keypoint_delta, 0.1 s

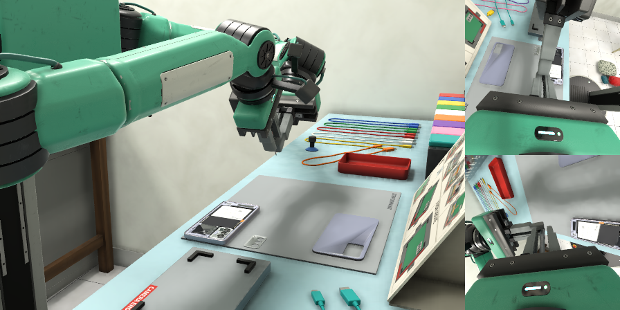R 68 203 863, 25 76 59, -30 65 -70, 20. L 75 219 885, -30 64 -70, -92 0 39, 5. Base. Camera 337, 0 26 97, 100 0 0

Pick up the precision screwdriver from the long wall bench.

R501505504501499500501499500 L500500500505500498495500502 B500500500
